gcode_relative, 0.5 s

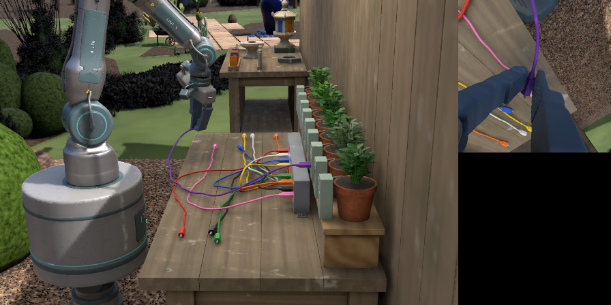R 327 200 111, -13 19 -97, -57 79 23, 12. Base. Camera 425 -1588 610, 0 95 -31, 100 -1 -3

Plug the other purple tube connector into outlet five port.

G91 G1 X70.1 Y-86.0 Z20.8 A-0.1 B0.1 C-26.0 S0.2
